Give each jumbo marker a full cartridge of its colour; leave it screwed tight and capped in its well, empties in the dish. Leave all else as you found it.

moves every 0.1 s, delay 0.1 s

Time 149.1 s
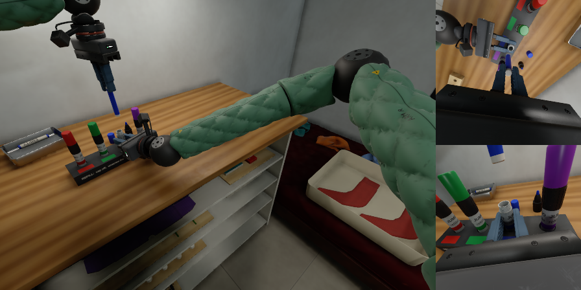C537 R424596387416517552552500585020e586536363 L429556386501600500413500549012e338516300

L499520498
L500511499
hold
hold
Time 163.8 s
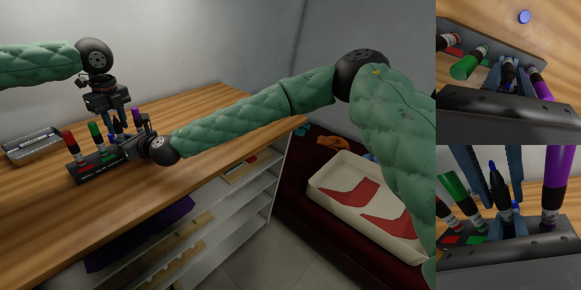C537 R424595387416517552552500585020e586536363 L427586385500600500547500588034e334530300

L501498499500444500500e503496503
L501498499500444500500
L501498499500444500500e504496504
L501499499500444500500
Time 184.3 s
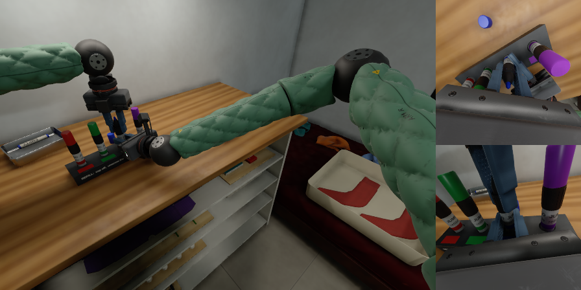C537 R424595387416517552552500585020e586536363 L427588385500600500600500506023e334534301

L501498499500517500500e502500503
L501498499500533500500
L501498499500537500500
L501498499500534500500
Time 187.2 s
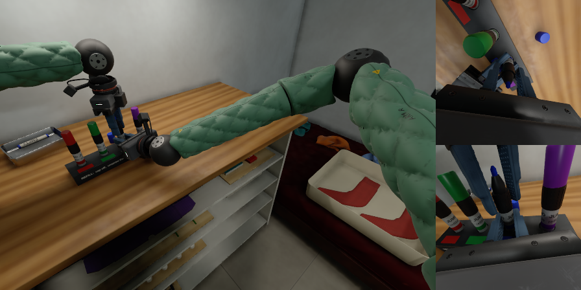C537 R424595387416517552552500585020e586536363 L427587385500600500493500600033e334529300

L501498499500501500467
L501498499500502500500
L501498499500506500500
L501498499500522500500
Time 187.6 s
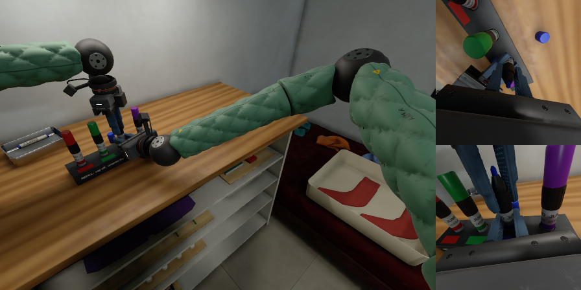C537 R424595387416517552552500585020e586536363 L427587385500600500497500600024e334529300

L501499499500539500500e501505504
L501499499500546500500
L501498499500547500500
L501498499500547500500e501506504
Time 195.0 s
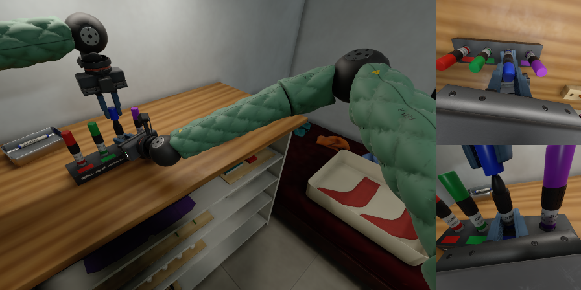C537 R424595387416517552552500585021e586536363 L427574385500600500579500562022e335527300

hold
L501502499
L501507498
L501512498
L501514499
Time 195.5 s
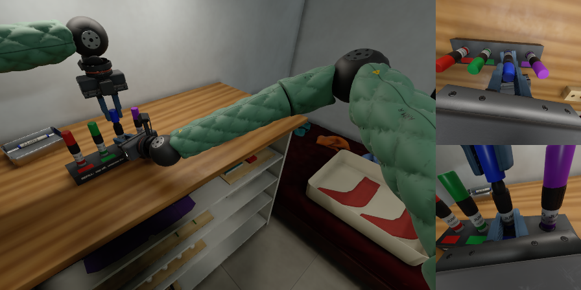C537 R424595387416517552552500585021e586536363 L427577385500600500579500562022e334528300

L501512499
L501509499e501503503
L501509499
L500511499
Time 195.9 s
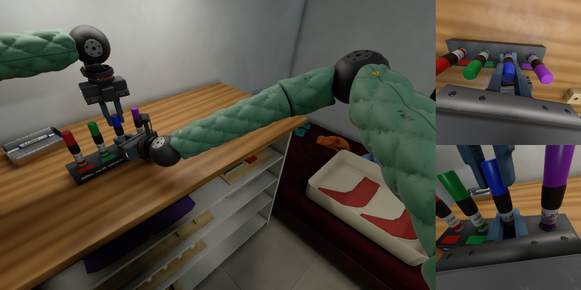C537 R424596387416517552552500585021e586537363 L427580385500600500579500562022e334529300

hold
hold
L500506500
L501502500
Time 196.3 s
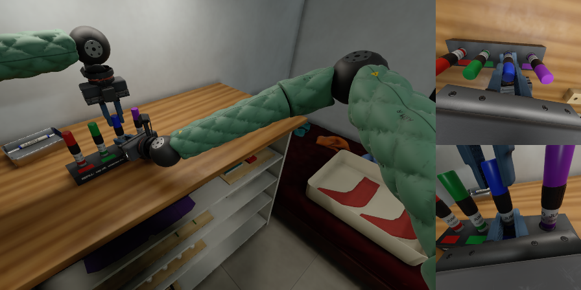C537 R424596388416517552552500585021e586537364 L427580386500600500579500562022e334529301

R501498499 L501498499
R501499499 L501495499
hold
hold
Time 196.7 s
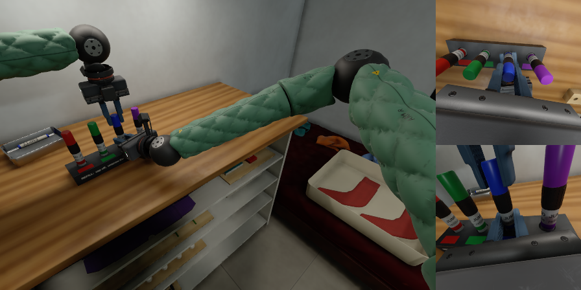C537 R424595387416517552552500585021e586536363 L427580385500600500579500562022e334529300

hold
R501500499500500500520 L501495499501500500518
hold
hold
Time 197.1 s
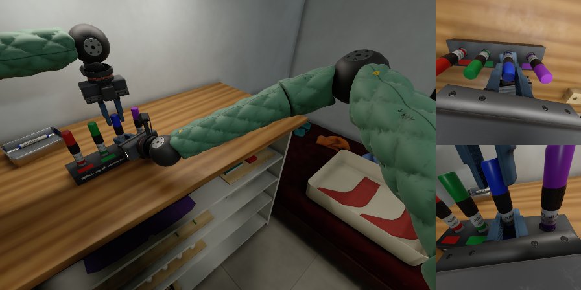C537 R424596387416517552552500585027e586537363 L427579385500600501579499562040e334529300

L501499499
hold
hold
R504497496 L501494499
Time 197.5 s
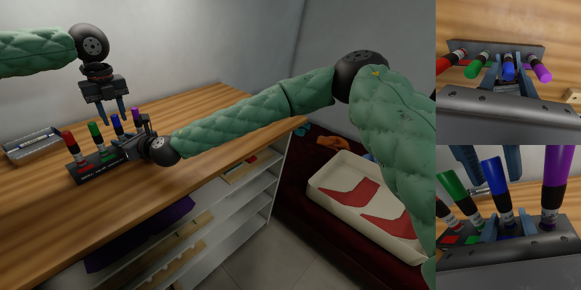C537 R424596387416517552552500585041e586537363 L427579385500600501579500562040e334529300

R510496493 L501487499
R517494486 L499478496
R523492477 L495470492e500491496
R513492470 L488473485
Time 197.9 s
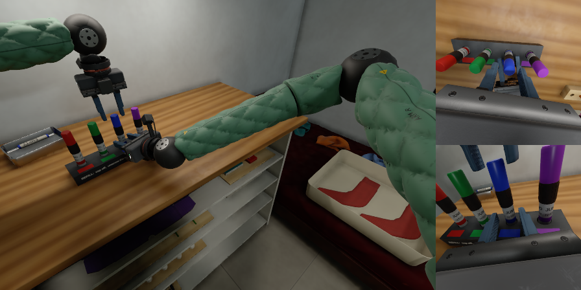C537 R429595383416517552552500585041e590536362 L427573384500600500579500562040e334528299

R491495468e481495502 L479488476
R476498472e469499505 L475502473
R478499480e473502504 L479505479
R488498488 L490502488
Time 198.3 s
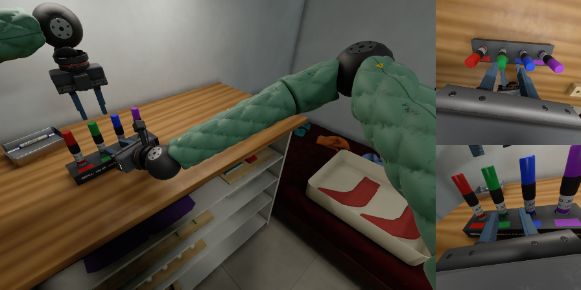C537 R424593371416517552552500585041e584532363 L417570375501600501579499562040e328529288

L499500495
L503498498
hold
hold
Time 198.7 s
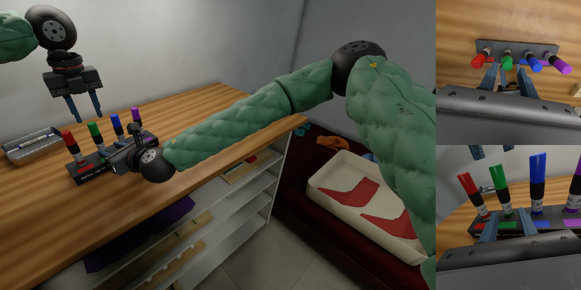C537 R423593370416517552552500585041e582532363 L416570374500600501579500562040e326529286

hold
hold
R500498499 L501499499
hold
L500498499
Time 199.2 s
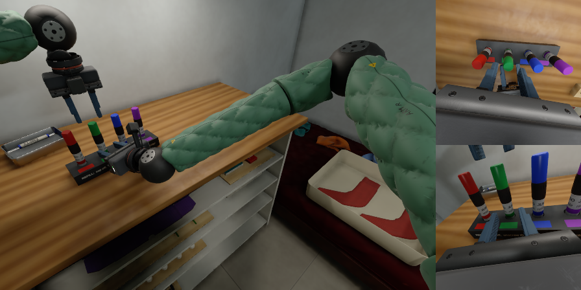C537 R423593370416517552552500585041e582532363 L416570374500600500579500562040e327529286

hold
hold
R497500502 L501503499
R492501505 L502508499
R485502509 L502516498
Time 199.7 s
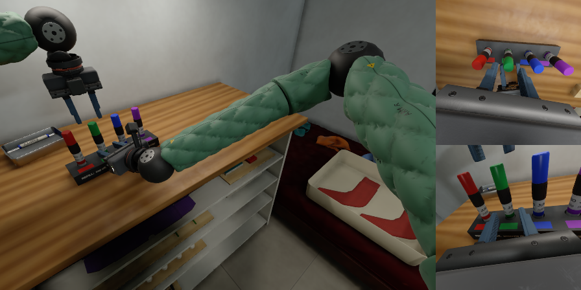C537 R421593371416517551552500585041e580533363 L416572374500600500579500562040e326530286

R481503512 L501520498500499500500
R482503510 L501518499
R488502506 L501511499
R495499503 L502504499
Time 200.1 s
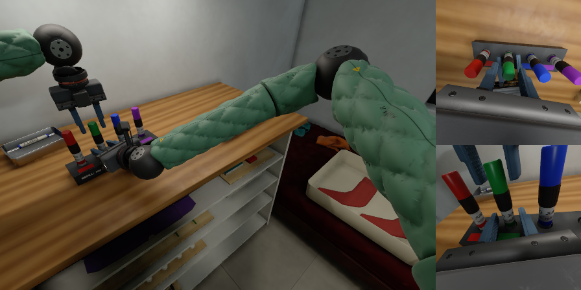C537 R414595375416517551552500585041e576534364 L416579373500600500578500562040e326533286

hold
hold
hold
R501499499500500500460 L500499499500500500460
hold
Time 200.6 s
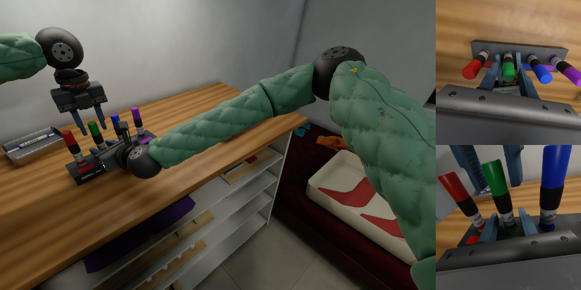C537 R413595375416517552552500585041e574535364 L416580373500600500578500562040e326533286

hold
hold
hold
hold
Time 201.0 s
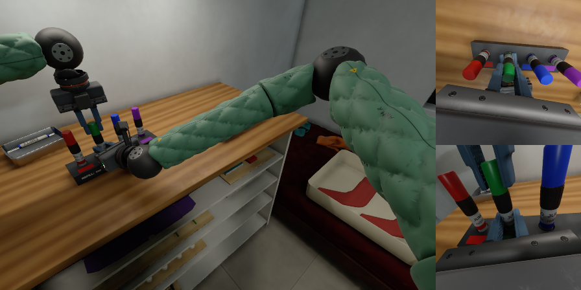C537 R413595375416517551552500585021e574535364 L416580373500600500578500562022e326533286

L501497499
L501492499e502497503
L501485499e504492504
L502472499
L500464500
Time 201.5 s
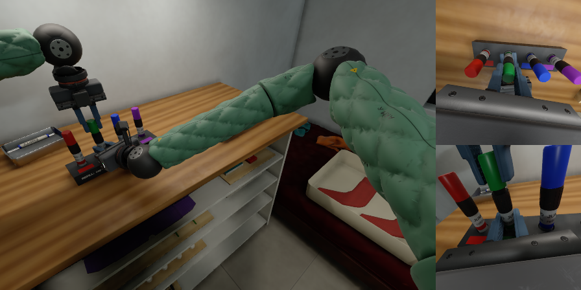C537 R414595375416517551552500585020e574535364 L416577373500600500578500562022e326532286

L491470505
L482483511
L474509517
L470534519e497515499
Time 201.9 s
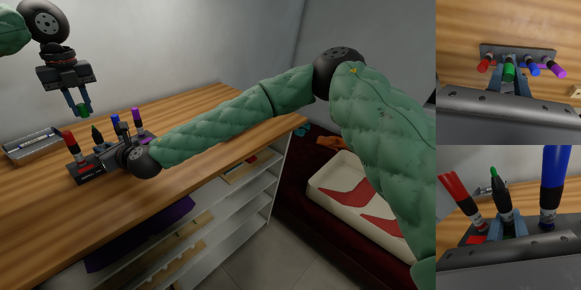C537 R413596375416517552552500585020e574535364 L411567377500600500578500562022e326529286

L471547519500499501500e496518499
L475547516e497517500
L482546512e498517502
R501498499 L486544508e499516503
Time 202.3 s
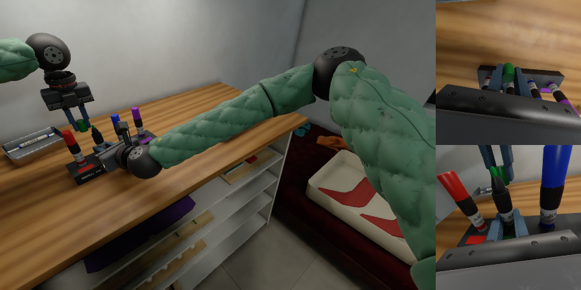C537 R414595375416517552552500585020e574535364 L399589385500600500578500563022e324537284

L491541505e500514504
L495537503e500513504
L498527501e501510505
L500516499e501506504
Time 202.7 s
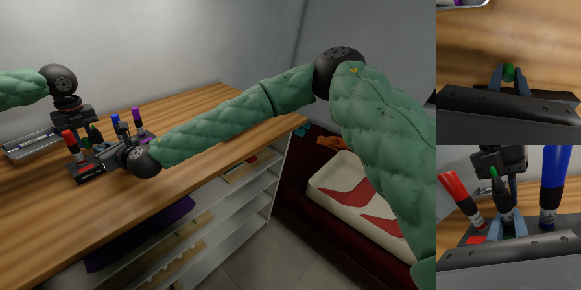C537 R414595375416517552552500585020e574535364 L396604387500600500578500563022e324541284

L501507499
hold
hold
hold
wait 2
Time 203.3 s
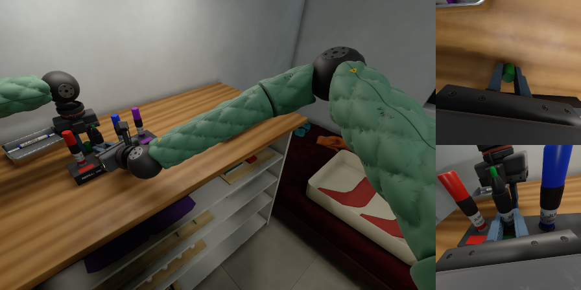C537 R413595376416517552552500585020e574535364 L395607387500600500578500563022e323542284

R502498500
hold
hold
L501500499500500500514
hold
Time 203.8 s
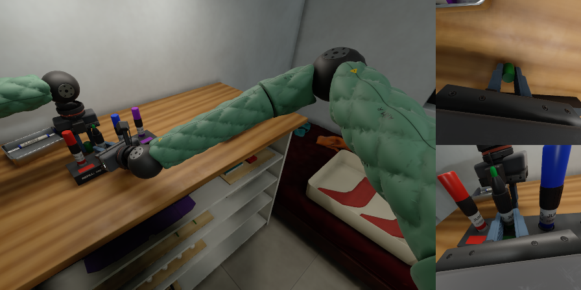C537 R414595376416517551552500585020e574535364 L395607387500600500578500563022e323543284

hold
hold
L502495499
L501489499
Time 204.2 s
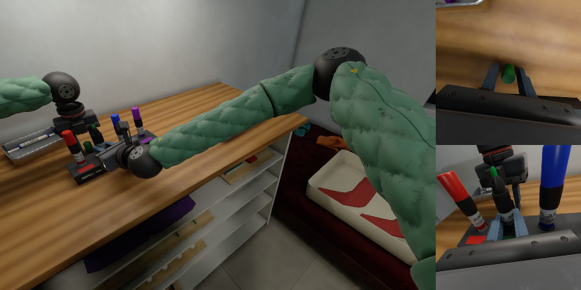C537 R414595375416517551552500585020e575535364 L395608387500600500578500563036e324543284

L501481499
L502467498500501500500
L504454497500504500500e503488503
L509447495500513500500e503485503
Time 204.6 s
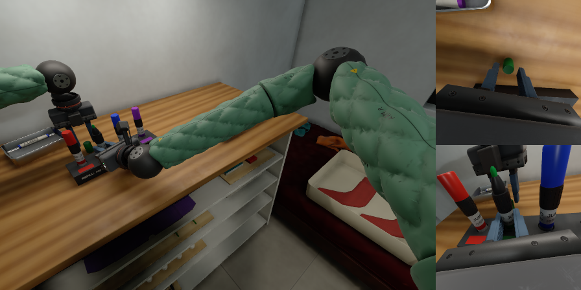C537 R414595375416517551552500585020e575535364 L396598387500600500579500562036e324541283

L514448491500524500500e505486506
L520452486500535500500e505487506
L525456483500543500500e506488508
L527462482500548500500e507490510
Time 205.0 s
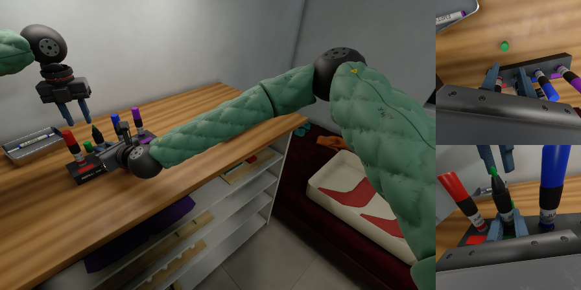C537 R414595376416517551552500585020e575535364 L403575382500600500598500518036e325533284

L528471483500548500500e506493510
L527484482500548500500e505497509
L525498483499544500500e504501509
L517516489499530500500
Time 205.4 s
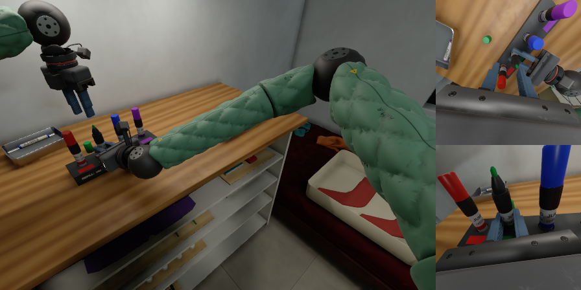C537 R414595376416517551552500585020e574536364 L414568375500600500587500451036e326531287

L509530494500515500500
L503536498
L501534498
L501525499e500508502
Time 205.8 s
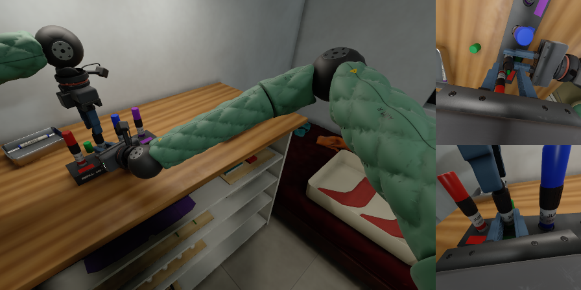C537 R414596376416517551552500585020e574535364 L416583374500600500580500440036e326536287

L501516499
L501507499
hold
hold
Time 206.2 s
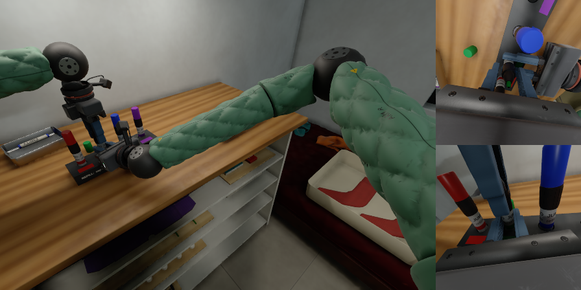C537 R414595376416517551552500585020e574535364 L416587374500600500580500440036e326537287

hold
hold
L502498499
hold
L502498499
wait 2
L501498500500498500464
L501498500500493500500
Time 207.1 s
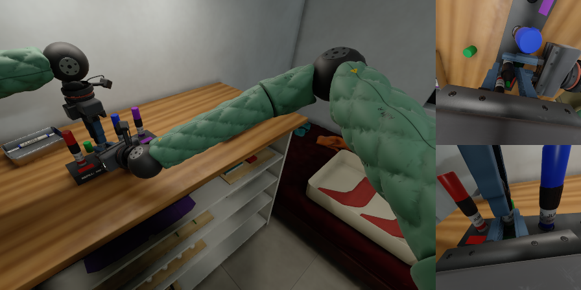C537 R414595376416517551552500585020e575535364 L417587374500600500581500441036e326537287

L501498500500475500500
L501498499500457500500e501498502
L501498499500447500500
L501498499500444500500
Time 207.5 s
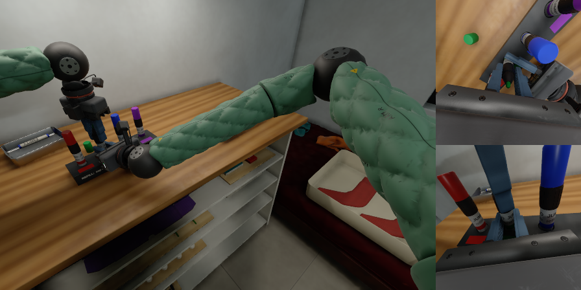C537 R414595376416517551552500585020e575535364 L417587374500600500599500490023e326536287

L501499499500444500500e502499503
L501499499500444500500
L502498499500445500500e502497503
L502498499500445500500
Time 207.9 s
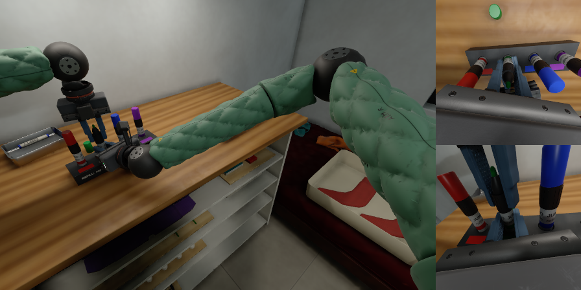C537 R414595376416517551552500585020e575536364 L417587374500600500582500558023e326536287

L502498499500445500500
L502498499500445500500e502498503
L502498500500445500500
L502498500500446500500e502497503
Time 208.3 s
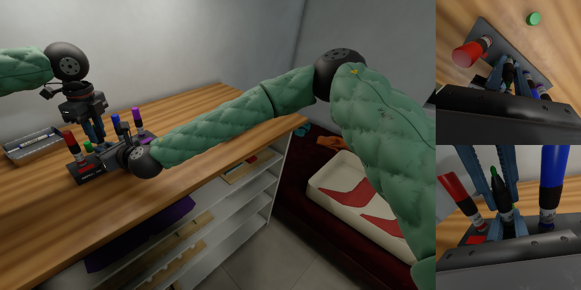C537 R414595376416517551552501585020e575536364 L417587374500600500504500600023e326534287

L502499500501446500500
L502499500501444500500e501498502
L502499500501445500500
L502498500501445500500e501498502
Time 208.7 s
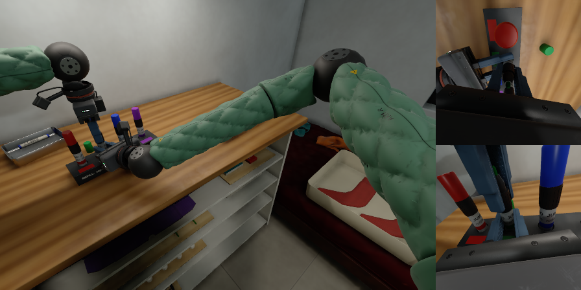C537 R414596376416517551552501585020e575536364 L417587374500600500439500579023e326533287

L501499500501445500500
L501498500501445500500e502497502
L501499500501444500500
L502498500500445500500e502497503
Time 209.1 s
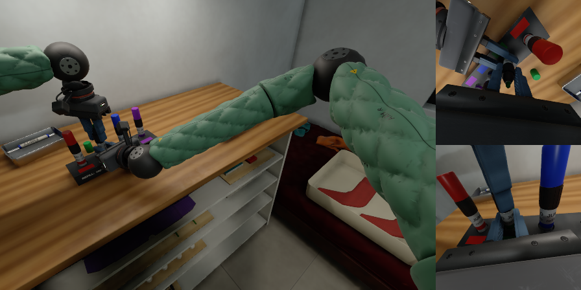C537 R414595376416517551552501585020e575535364 L417587374500600500400500500023e326531286

L501498500500445500500
L501498500501444500500e502496502
L501499500501445500500
L501498500500446500500
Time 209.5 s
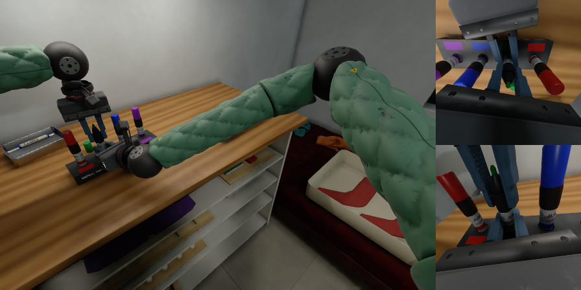C537 R414595376416517551552500585020e574535364 L417587374500600500430500429023e327529286

L501499500500444500500e502497503
L501499500500444500500
L501499499501445501500
L501499499500445501500e502497503
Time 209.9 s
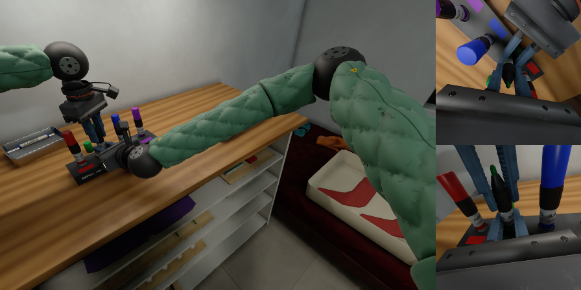C537 R414595376416517551552500585020e574535364 L417587374500600500503500400023e327528286

L501499499500454500500
L501499499500476500500
hold
R501498499
